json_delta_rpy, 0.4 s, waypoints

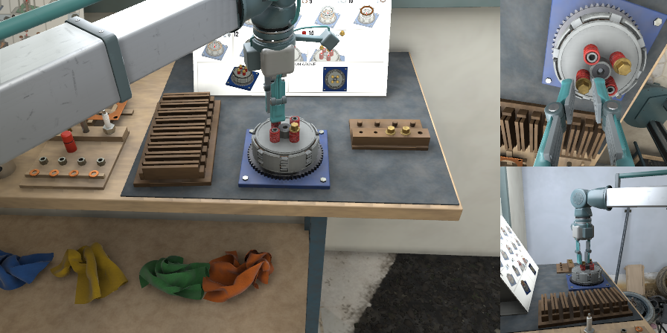R 678 -488 102, 0 0 -100, -95 -30 0, 20. Base. Camera -12 -528 581, 74 10 -66, 9 -99 -5

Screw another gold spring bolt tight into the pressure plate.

{"arm": {"position": {"x": 0.2, "y": -0.1, "z": -0.1}, "rotation": {"roll": 0.0, "pitch": 0.0, "yaw": 60.7}}, "base": {"forward": -0.1, "left": 0.0, "turn_left": 0.0}}
